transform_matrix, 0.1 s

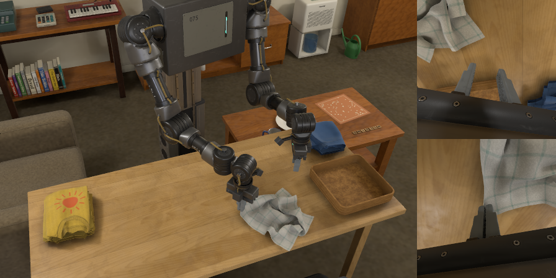R 524 -106 830, 0 0 -100, 92 38 0, 2. L 510 169 902, 1 0 -100, -80 60 0, 38. Base. Camera 1330 -777 2037, -64 42 -64, 54 84 0
right matrix: -0.383 0.924 0.003 0.524 0.924 0.383 0.002 -0.106 0.001 0.003 -1.000 0.830; gripper: 0.002
left matrix: -0.603 -0.798 0.005 0.510 -0.798 0.603 0.000 0.169 -0.003 -0.004 -1.000 0.902; gripper: 0.038
base: 0.000 0.000 0.000

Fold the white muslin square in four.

right matrix: -0.372 0.928 0.002 0.523 0.928 0.372 0.000 -0.108 -0.001 0.002 -1.000 0.830; gripper: 0.000
left matrix: -0.603 -0.798 0.006 0.510 -0.798 0.603 0.000 0.169 -0.003 -0.005 -1.000 0.902
